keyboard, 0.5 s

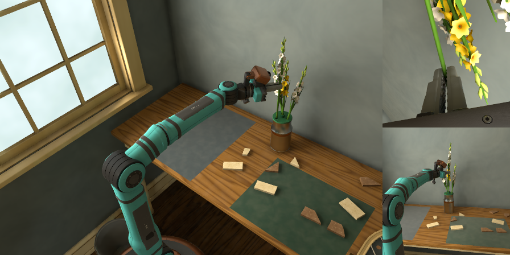R 281 871 1219, 98 7 18, -16 -17 97, 5. Camera 1281, -7 66 75, 99 11 0

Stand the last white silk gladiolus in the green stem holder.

> d2 f76 w14
